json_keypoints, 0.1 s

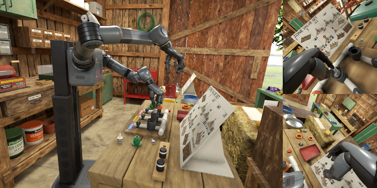R 609 -245 336, 1 0 -100, 99 17 1, 39, tips 17 18 123, 26 75 124, 6 74 124, -13 40 67. L 527 -215 116, 2 -5 -100, -82 57 -4, 0, tips 17 -37 124, 24 -53 125, 6 -44 67, -13 -41 60. Base. Camera 412 -1170 431, 2 97 -25, 100 -1 4
{"right": {"points": [608.3, -244.9, 455.9, 579.8, -250.3, 335.7, 638.4, -240.3, 336.1], "thumb": [16.5, 18.5, 123.2], "index": [26.1, 74.6, 124.4], "middle": [5.6, 74.3, 124.1], "ring": [-13.1, 40.4, 66.7]}, "left": {"points": [524.9, -209.6, 235.9, 518.9, -209.4, 115.6, 535.3, -220.7, 116.4], "thumb": [16.7, -36.9, 123.9], "index": [24.0, -53.4, 125.3], "middle": [5.6, -43.9, 67.1], "ring": [-13.4, -41.4, 59.9]}, "base": [0.0, 0.0, 0.000]}

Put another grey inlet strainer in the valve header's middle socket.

{"right": {"points": [608.2, -245.2, 455.9, 579.7, -250.6, 335.7, 638.4, -240.5, 336.0], "thumb": [16.7, 18.5, 123.2], "index": [26.4, 74.2, 124.4], "middle": [5.6, 74.3, 124.0], "ring": [-13.3, 39.9, 66.2]}, "left": {"points": [524.1, -210.3, 230.2, 518.0, -210.0, 109.9, 534.4, -221.4, 110.7], "thumb": [18.8, -43.2, 122.3], "index": [23.1, -46.8, 122.9], "middle": [5.6, -43.9, 67.0], "ring": [-13.2, -41.4, 59.8]}}
